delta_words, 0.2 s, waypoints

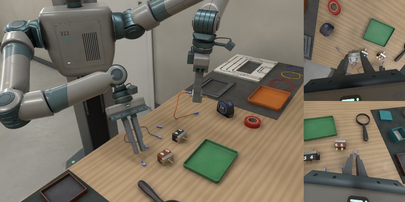R -69 566 645, 26 84 -47, -87 0 -49, 13. L 141 445 787, -7 100 1, -17 0 -98, 44. Camera 608, -2 51 86, 100 4 0

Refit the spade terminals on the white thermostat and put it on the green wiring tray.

R left 3 down 6 near 3 cw 1 L right 0 close 10
